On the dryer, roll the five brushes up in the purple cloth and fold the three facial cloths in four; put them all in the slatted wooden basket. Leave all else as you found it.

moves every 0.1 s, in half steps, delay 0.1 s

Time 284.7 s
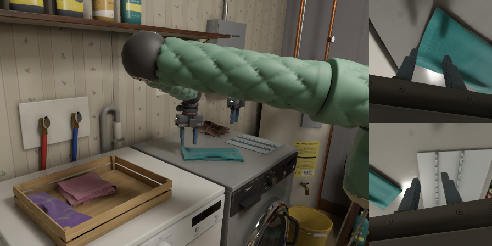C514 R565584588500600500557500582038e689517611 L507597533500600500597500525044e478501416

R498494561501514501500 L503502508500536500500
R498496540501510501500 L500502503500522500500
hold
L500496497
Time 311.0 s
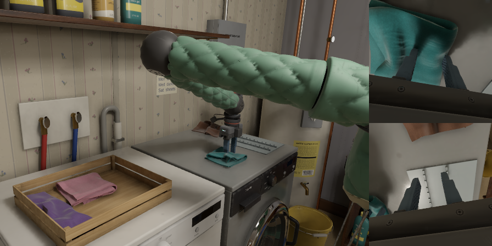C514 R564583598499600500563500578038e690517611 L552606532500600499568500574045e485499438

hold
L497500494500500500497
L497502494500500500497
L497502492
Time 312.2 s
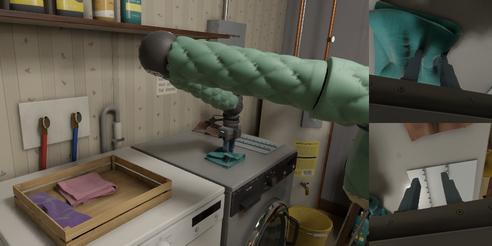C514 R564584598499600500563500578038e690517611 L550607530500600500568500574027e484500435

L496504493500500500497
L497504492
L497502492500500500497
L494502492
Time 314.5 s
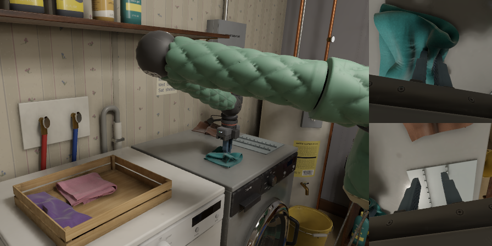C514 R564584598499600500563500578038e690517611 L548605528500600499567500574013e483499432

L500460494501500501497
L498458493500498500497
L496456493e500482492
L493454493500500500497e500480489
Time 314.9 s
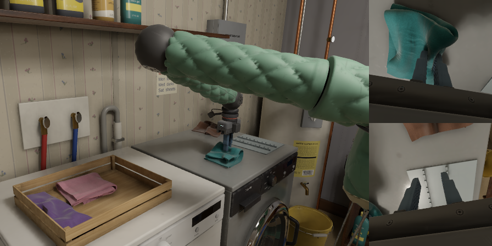C514 R564583598499600500563500578038e690517611 L548597527500600500567500574012e483495430

L490450490e500482486
L488448486e498484482
L487446485e497482477
L484450482e496484475
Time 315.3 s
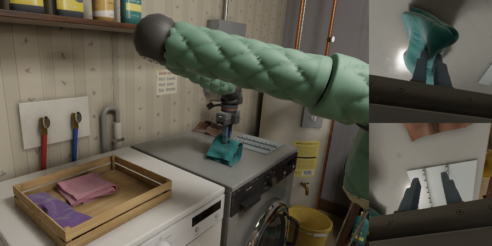C514 R564583598499600500563500578038e690517611 L545587526500600500567500574012e483489424

L482456481e496488475
L478460479e495490473
L475462477
L471468470
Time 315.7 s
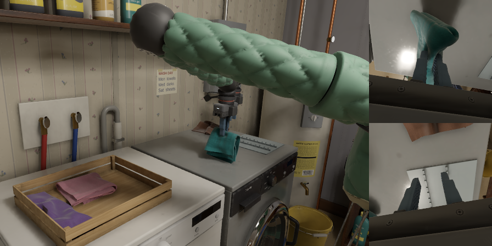C514 R564583598499600500563500578038e690517611 L541579522500600500567500574012e482485417

L465470461
L456470453
L450472448e490500435
L446476444e491500431
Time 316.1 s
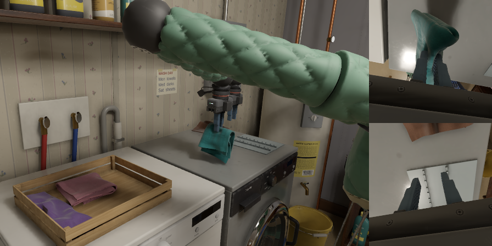C514 R564583598499600500563500578038e690517611 L533574513500600500567500574012e480484404

L446478441e491504425
L458484452e493510444
L477492472e495510473
Le499506504
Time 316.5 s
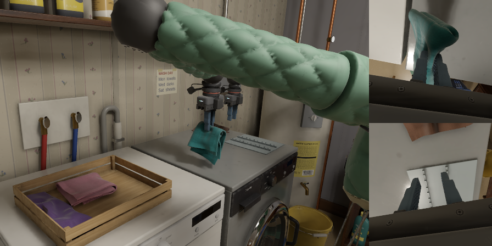C514 R564583598499600500563500578038e690517611 L524571504500600500568500574012e479484391

hold
hold
hold
L500496497
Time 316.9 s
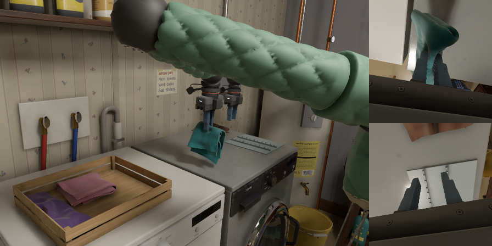C514 R564584598499600500563500578038e690517611 L524571505500600500567500574012e479484391

hold
hold
hold
hold
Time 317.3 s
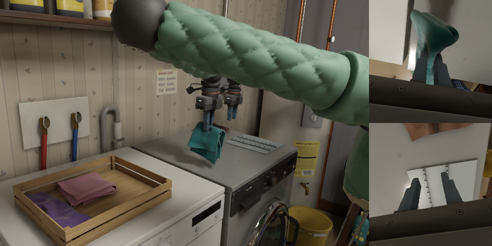C514 R564583598499600500563500578038e690517611 L524571505500600500567500574012e479484391

hold
hold
hold
hold
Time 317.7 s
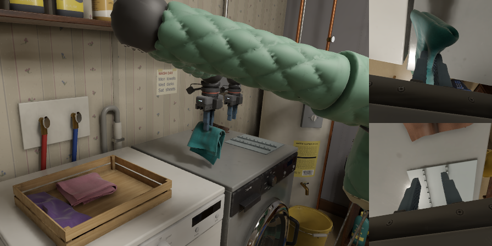C514 R564583598499600500563500578038e690517611 L524571505500600500567500574012e479484391

hold
hold
hold
hold
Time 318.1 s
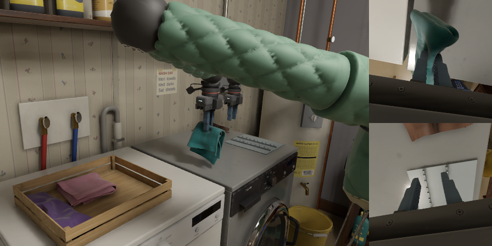C514 R564583598499600500563500578038e690517611 L524571505500600500567500574012e479484391

hold
hold
hold
hold
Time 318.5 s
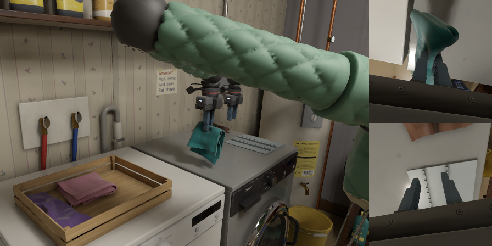C514 R564583598499600500563500578038e690517611 L524571505500600500567500574012e479484391

hold
hold
hold
hold
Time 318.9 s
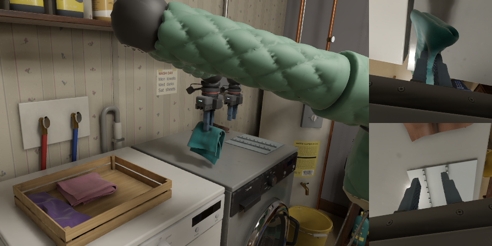C514 R564583598499600500563500578038e690517611 L524571505500600500567500574012e479484391

hold
hold
L474484470500498500500
L446470444
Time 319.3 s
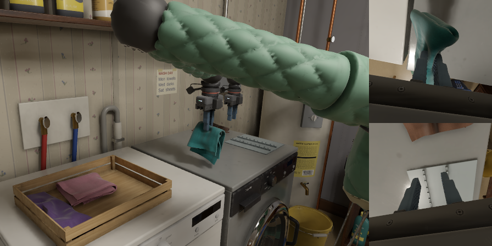C514 R564584598499600500563501578038e690517611 L522570503500600499567501574012e479484388

L431462427501498499500e500510409
L431464424e503508409
L431470427500498500500e506512415
L434476430e508516419
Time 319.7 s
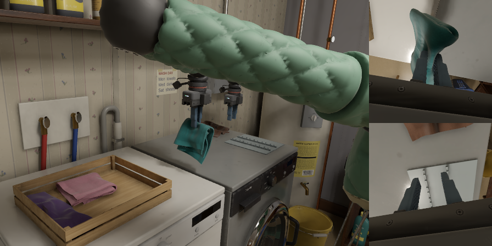C514 R564583598499600500563500578038e690517611 L508563489500600501566499575012e480485367

L431482430e509522421
L433484428500498500500e511524425
L433492426e512528426
L430494423e515528429
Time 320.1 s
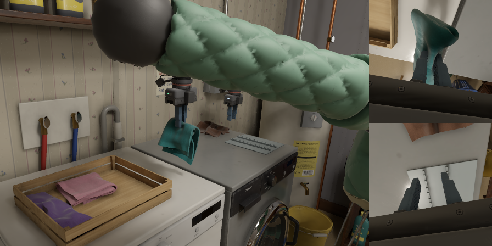C514 R564583598499600500563500578038e690517611 L494561474501600501566499575012e483490348

L428498421499498501500e516530430
L427498420e518532432
L428498421e518532440
L428496421e521528440
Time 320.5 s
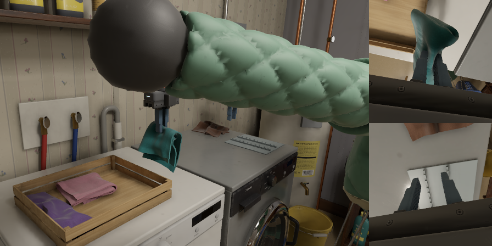C514 R564583598499600500563500578038e690517611 L478561458500600500565499576012e487497331

L430496423500498500500e521528446
L431496424e520526453
L434496427499498501500e517524461
L436498428e517520464
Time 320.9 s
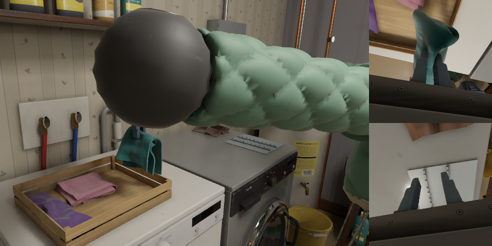C514 R564583598500600500563500578038e690517611 L464561442501600501565499576012e493503318

L440496432e516518468
L446496438e513516474
L447500439e511516480
L449504441e509512484
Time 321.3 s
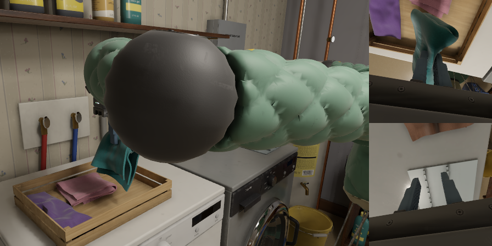C514 R564583598500600500563500578038e690517611 L451561429500600500565499576012e498508310

L450508442
L450510442
L453514448
L460518454
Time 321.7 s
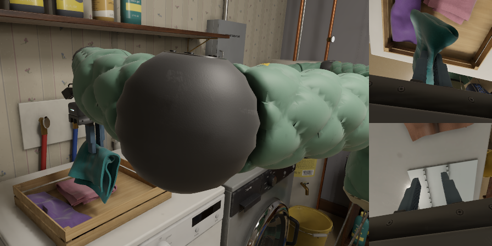C514 R564583598500600500563500578038e690517611 L440564417501600500565499576012e501512305

L474520467
L484520479
L495522490
L501526499
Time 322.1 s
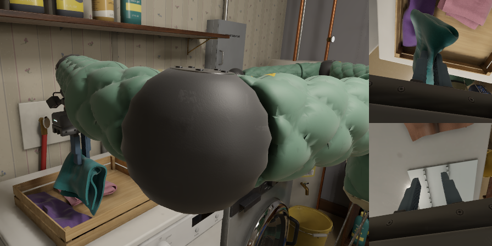C514 R564583598500600500563500578038e690517611 L436569412500600500565500576012e502514303

L506530503503498500500
L507530504504498498500
L509532505503500497500
L510530507503500497500
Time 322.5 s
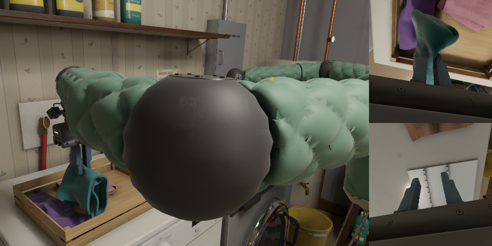C514 R564583598500600500563500578038e690517611 L437577413502600502564498577012e502515303

L512528511504500496500
L513528512507498496500
L516524515507500496500
L519526518508500494500e486492520
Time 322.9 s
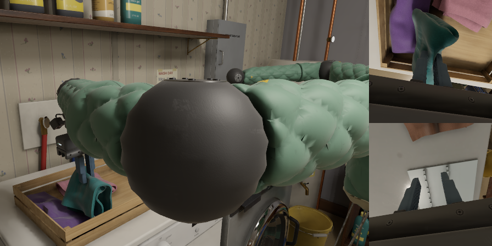C514 R564583598500600500563500578038e690517611 L439583415505600505564493576012e502516303

L522526521507500493500
L523524522505498494500
L523524522506500497500
L523522522506500497500
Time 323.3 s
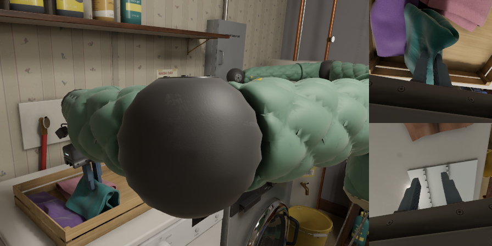C514 R564583598500600500563500578038e690517611 L443589420508599510564487576012e501516305

L522520521
L520520519
L520520519500500500500
L519520518499500501500
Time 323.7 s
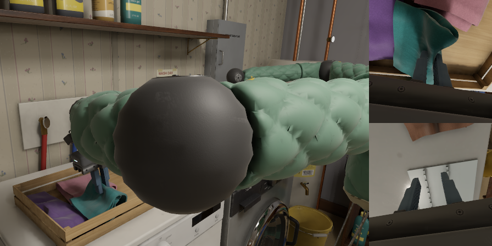C514 R564583598500600500563500578038e690517611 L446594424509599511564486576012e499516307

L519518518
L519516518499500501500
L517514516497500503500
L516514515497500503500
